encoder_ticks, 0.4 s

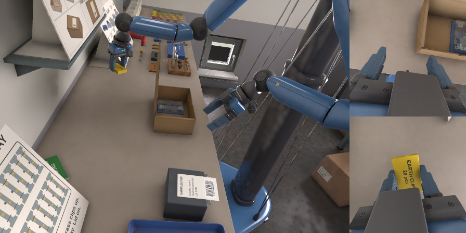R joints -3 30 65 -9 -87 51, 640 -221 89, 14 -16 -98, -74 -67 0, 48. L joints -55 -49 135 -35 -65 64, 261 160 118, 64 0 -77, -1 -100 0, 86. Torso joints 752. Base. Camera 498 843 623, -13 -79 -59, -99 5 15
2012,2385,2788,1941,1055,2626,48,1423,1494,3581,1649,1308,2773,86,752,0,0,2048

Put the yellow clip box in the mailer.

2014,2378,2826,1943,1027,2614,38,1421,1494,3581,1648,1308,2775,86,752,0,0,2048
